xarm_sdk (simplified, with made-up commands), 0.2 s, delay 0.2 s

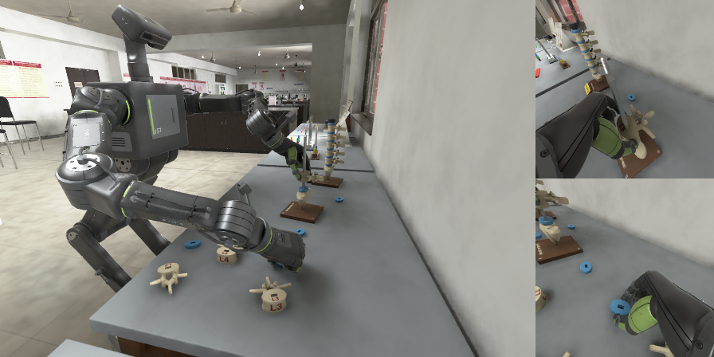R 590 -287 15, -16 45 -88, 93 36 2, 17, tips 16 22 124, 15 64 125, 6 44 72, -10 40 64, -21 39 58. L 599 6 145, 41 -16 -90, -38 -92 -1, 31, tips 15 -15 124, 16 -77 125, 6 -45 62, -10 -43 55, -22 -42 50. Base. Camera 687 -797 391, -24 92 -31, 97 25 -1
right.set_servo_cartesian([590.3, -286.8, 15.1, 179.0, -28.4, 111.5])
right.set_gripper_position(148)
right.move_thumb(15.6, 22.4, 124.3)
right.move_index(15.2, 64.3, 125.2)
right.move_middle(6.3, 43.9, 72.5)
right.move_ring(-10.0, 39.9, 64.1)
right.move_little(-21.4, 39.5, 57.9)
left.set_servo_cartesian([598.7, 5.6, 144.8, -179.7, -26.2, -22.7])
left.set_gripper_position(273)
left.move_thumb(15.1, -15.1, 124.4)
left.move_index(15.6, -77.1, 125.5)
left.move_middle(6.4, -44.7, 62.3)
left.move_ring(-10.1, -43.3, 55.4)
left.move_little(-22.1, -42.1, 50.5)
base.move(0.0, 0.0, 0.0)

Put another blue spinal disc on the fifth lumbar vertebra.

right.set_servo_cartesian([590.1, -286.8, 14.9, 178.9, -28.4, 111.5])
right.set_gripper_position(18)
right.move_thumb(15.6, 30.4, 123.3)
right.move_index(16.1, 59.4, 124.2)
right.move_middle(6.3, 43.9, 68.6)
right.move_ring(-10.0, 40.4, 59.8)
right.move_little(-20.5, 40.5, 55.1)
left.set_servo_cartesian([598.6, 5.3, 115.8, -179.7, -26.2, -22.7])
left.set_gripper_position(138)
left.move_thumb(16.2, -28.1, 122.4)
left.move_index(16.8, -64.1, 123.4)
left.move_middle(6.4, -44.7, 62.2)
left.move_ring(-10.2, -43.6, 55.3)
left.move_little(-21.7, -42.1, 50.4)
base.move(0.0, -0.2, 0.0)
